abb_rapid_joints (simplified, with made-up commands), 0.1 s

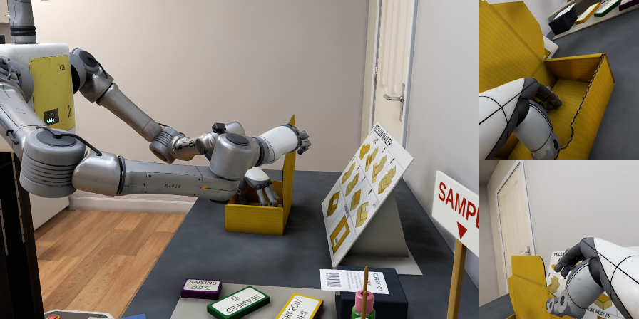R joints 54 53 -63 78 1 23 115, 763 -126 1000, 7 86 -51, 83 23 51, 47, tips 13 19 134, 24 82 135, 7 83 135, -11 83 131. L joints 40 20 -42 94 32 -70 17, 680 19 778, 1 0 -100, -78 63 -1, 82, tips 11 -3 134, 25 -100 136, 6 -103 135, -12 -100 132. Torso joints 671. Base. Camera 796 -1255 1275, -12 96 -26, 99 12 -1
T_ROB_R: MoveAbsJ [54.1,52.6,-62.9,77.6,0.7,22.7,115.4], v10, fine, tool0;
T_ROB_R: g_MoveTo 47.3;
T_ROB_R: Set_thumb [13.4,19.0,134.0];
T_ROB_R: Set_index [24.5,82.3,135.2];
T_ROB_R: Set_middle [6.9,82.7,135.3];
T_ROB_R: Set_ring [-11.4,83.3,131.4];
T_ROB_L: MoveAbsJ [40.4,19.9,-42.3,93.8,32.3,-70.4,17.1], v10, fine, tool0;
T_ROB_L: g_MoveTo 82.4;
T_ROB_L: Set_thumb [10.7,-2.6,133.8];
T_ROB_L: Set_index [25.1,-99.8,135.7];
T_ROB_L: Set_middle [6.2,-102.6,135.1];
T_ROB_L: Set_ring [-11.6,-99.9,131.7];
Set_torso [671.1];
Set_base [0.0,0.0,0.0];

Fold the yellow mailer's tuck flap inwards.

T_ROB_R: MoveAbsJ [54.7,48.5,-62.0,77.0,-0.3,19.6,112.8], v300, fine, tool0;
T_ROB_R: g_MoveTo 47.5;
T_ROB_R: Set_thumb [13.7,19.3,134.0];
T_ROB_R: Set_middle [6.8,82.0,135.3];
T_ROB_R: Set_ring [-11.3,82.9,131.4];
T_ROB_L: MoveAbsJ [40.0,19.8,-42.5,92.8,32.6,-69.8,16.8], v60, fine, tool0;
T_ROB_L: g_MoveTo 87.6;
T_ROB_L: Set_thumb [10.8,-0.9,133.0];
T_ROB_L: Set_index [25.1,-100.3,134.9];
T_ROB_L: Set_middle [6.1,-109.4,136.0];
T_ROB_L: Set_ring [-11.5,-99.5,131.6];
Set_torso [670.2];
Set_base [0.0,0.1,0.0];
